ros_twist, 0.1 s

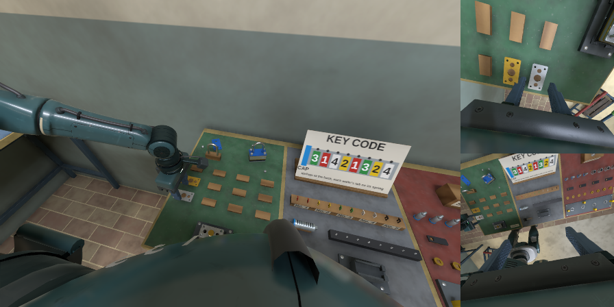R 336 -245 1371, 0 0 -100, 0 -100 0, 110. L 362 243 903, 1 0 -100, -100 0 -1, 46. Base. Head 14 48. Camera 106 19 1406, 65 16 -74, 24 -97 0

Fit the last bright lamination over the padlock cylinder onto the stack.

right_twist: {linear: {x: 0.000, y: 0.000, z: 0.000}, angular: {x: 0.00, y: 0.00, z: 0.00}}
right_gripper: {position: 0.110}
left_twist: {linear: {x: -0.004, y: -0.004, z: -0.067}, angular: {x: 0.00, y: 0.00, z: 0.00}}
left_gripper: {position: 0.046}
cmd_vel: {linear: {x: 0.000, y: 0.000}, angular: {z: 0.00}}
head: {pan: 0.00, tilt: 0.00}
